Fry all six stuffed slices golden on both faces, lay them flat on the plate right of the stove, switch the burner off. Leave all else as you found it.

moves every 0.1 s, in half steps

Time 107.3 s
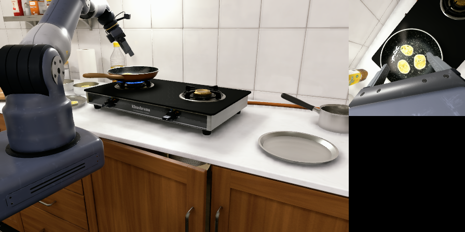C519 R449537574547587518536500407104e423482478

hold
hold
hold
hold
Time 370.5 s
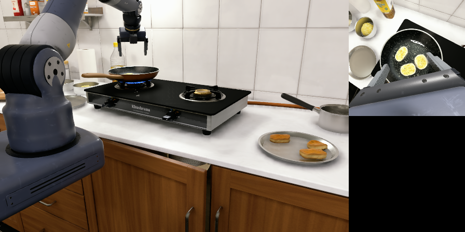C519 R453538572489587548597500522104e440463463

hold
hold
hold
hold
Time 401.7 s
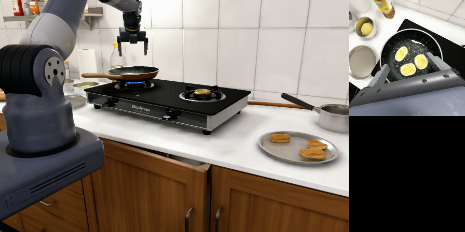C519 R453538572489587548597500522104e440463463

hold
hold
hold
hold
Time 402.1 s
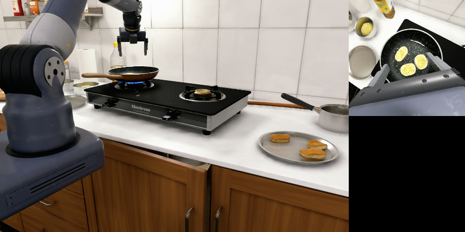C519 R453538572489587548597500522104e440463463

hold
hold
hold
hold
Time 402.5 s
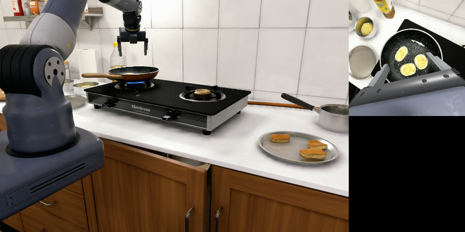C519 R453538572489587548597500522104e440463463

hold
hold
hold
hold
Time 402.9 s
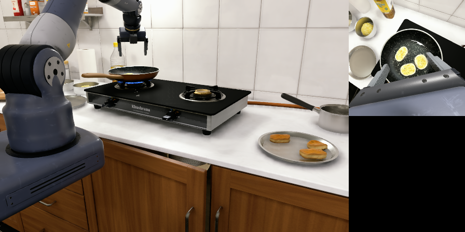C519 R453538572489587548597500522104e440463463

hold
hold
hold
hold
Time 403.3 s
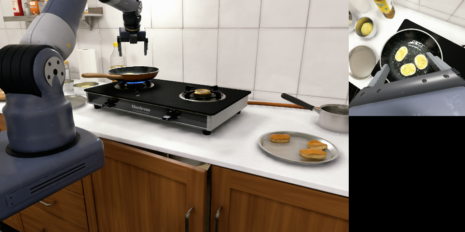C519 R453538572489587548597500522104e440463463

hold
hold
hold
hold
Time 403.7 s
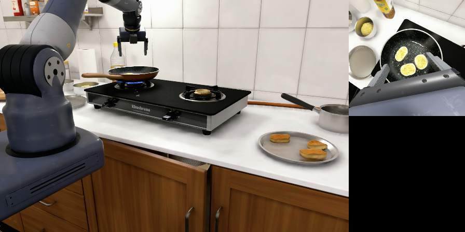C519 R453538572489587548597500522104e440463463

hold
hold
hold
hold
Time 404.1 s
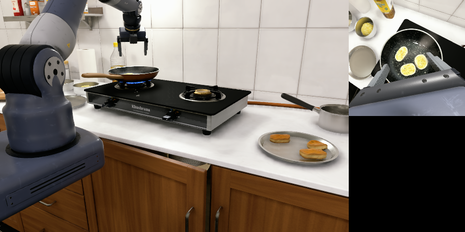C519 R453538572489587548597500522104e440463463

hold
hold
hold
hold
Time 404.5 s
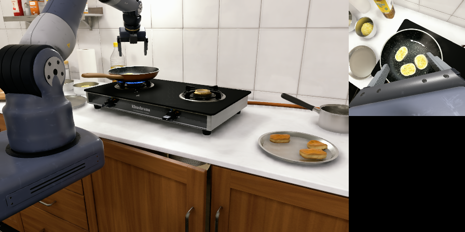C519 R453538572489587548597500522104e440463463

hold
hold
hold
hold
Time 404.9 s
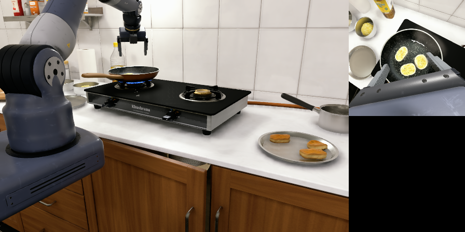C519 R453538572489587548597500522104e440463463

hold
hold
hold
hold
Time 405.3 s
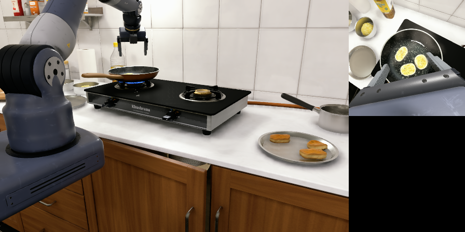C519 R453538572489587548597500522104e440463463

hold
hold
hold
hold
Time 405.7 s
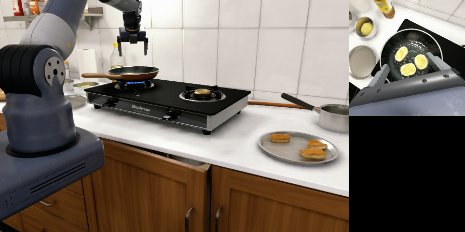C519 R453538572489587548597500522104e440463463

hold
hold
hold
hold
